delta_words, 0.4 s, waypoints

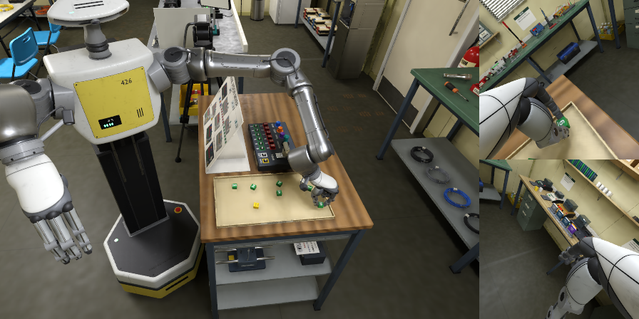R -300 476 312, 0 100 0, 57 0 -82, 104, tips 9 -10 133, 25 112 135, 7 113 135, -11 113 131. L 329 849 668, 1 100 -1, -100 1 3, 5, tips 16 -34 134, 17 -63 136, 7 -47 75, -11 -43 66. Base. Camera 899, 2 69 73, 100 -3 0

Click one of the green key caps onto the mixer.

R right 0 L left 41 up 52 away 64 ccw 20 close 5t504463483i508536481m500500496r500499495 B500500500
